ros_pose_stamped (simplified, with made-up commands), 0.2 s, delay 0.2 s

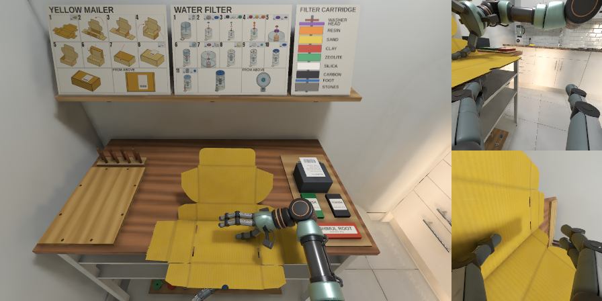R 464 -24 920, 2 88 -48, 1 48 88, 97, tips 0 -51 147, 12 63 147, -12 63 147. L 248 14 847, 23 -97 -3, -97 -23 0, 126, tips 0 74 146, 12 -72 146, -12 -73 147. Base. Head 0 41. Camera 134 -1 1563, 75 0 -66, 0 -100 0
right_pose: {position: {x: 0.4636, y: -0.0245, z: 0.9203}, orientation: {x: 0.008, y: 0.859, z: 0.512, w: 0.008}}
right_gripper: {position: 0.0974}
right_thumb: {thumb_x: 0.0000, thumb_y: -0.0515, thumb_z: 0.1466}
right_index: {index_x: 0.0115, index_y: 0.0632, index_z: 0.1467}
right_middle: {middle_x: -0.0115, middle_y: 0.0628, middle_z: 0.1466}
left_pose: {position: {x: 0.2485, y: 0.0137, z: 0.8469}, orientation: {x: 0.563, y: -0.442, z: 0.547, w: 0.433}}
left_gripper: {position: 0.1261}
left_thumb: {thumb_x: 0.0000, thumb_y: 0.0745, thumb_z: 0.1457}
left_index: {index_x: 0.0115, index_y: -0.0725, index_z: 0.1465}
left_middle: {middle_x: -0.0115, middle_y: -0.0734, middle_z: 0.1467}
base: {forward: 0.0000, left: 0.0000, turn_left: 0.000}
head: {pan: 0.000, tilt: 0.720}

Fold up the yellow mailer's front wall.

right_pose: {position: {x: 0.4621, y: -0.0213, z: 0.9134}, orientation: {x: 0.009, y: 0.857, z: 0.515, w: 0.006}}
right_gripper: {position: 0.1198}
right_thumb: {thumb_x: 0.0000, thumb_y: -0.0747, thumb_z: 0.1425}
right_index: {index_x: 0.0115, index_y: 0.0634, index_z: 0.1464}
right_middle: {middle_x: -0.0115, middle_y: 0.0631, middle_z: 0.1465}
left_pose: {position: {x: 0.2674, y: 0.0141, z: 0.8934}, orientation: {x: 0.591, y: -0.466, z: 0.517, w: 0.407}}
left_thumb: {thumb_x: 0.0000, thumb_y: 0.0744, thumb_z: 0.1458}
left_index: {index_x: 0.0115, index_y: -0.0735, index_z: 0.1464}
left_middle: {middle_x: -0.0115, middle_y: -0.0733, middle_z: 0.1468}
base: {forward: 0.0001, left: 0.0002, turn_left: 0.000}
